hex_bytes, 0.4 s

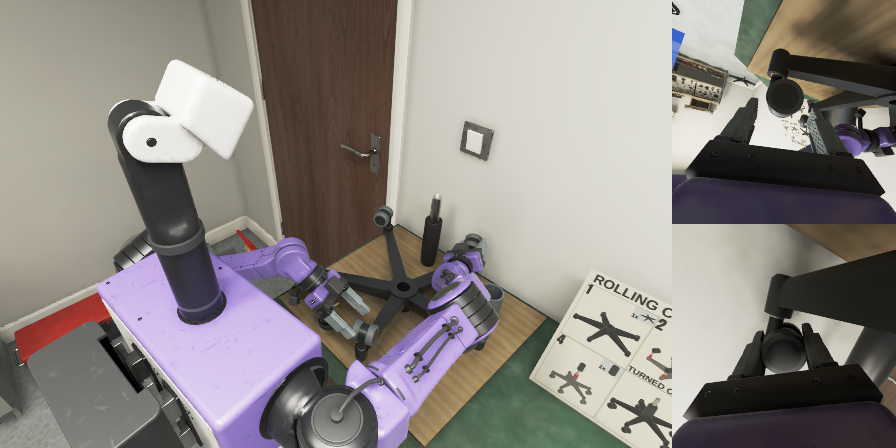R 371 775 875, 52 18 84, -80 44 40, 49. L 24 752 597, 69 60 -39, 46 6 89, 70. Base. Camera 904, -2 62 79, 100 3 0

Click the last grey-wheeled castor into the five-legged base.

80080080080080080093C89C8136AE821B43C0241D800800800
